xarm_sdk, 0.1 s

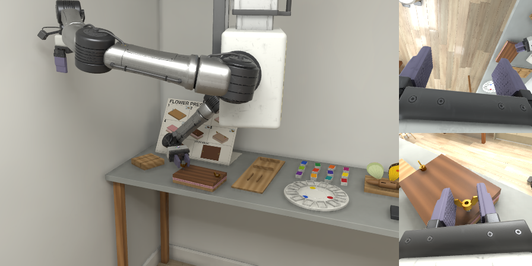R 288 -421 74, -47 85 -25, 88 48 0, 35. L 595 -18 560, 4 -6 -100, -27 -96 5, 94. Base. Camera -1 1304 774, 12 -95 -30, -99 -13 1
right.set_servo_cartesian([287.6, -420.8, 73.6, 178.9, -75.7, 120.0])
right.set_gripper_position(316)
left.set_servo_cartesian([595.3, -17.7, 560.3, 177.1, -3.0, -15.8])
left.set_gripper_position(850)
base.move(0.0, 0.0, 0.0)

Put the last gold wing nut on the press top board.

right.set_servo_cartesian([287.1, -419.9, 70.6, 179.6, -75.7, 119.3])
right.set_gripper_position(283)
left.set_servo_cartesian([595.2, -17.6, 560.1, 177.1, -3.0, -15.8])
base.move(-0.2, 0.0, 0.0)
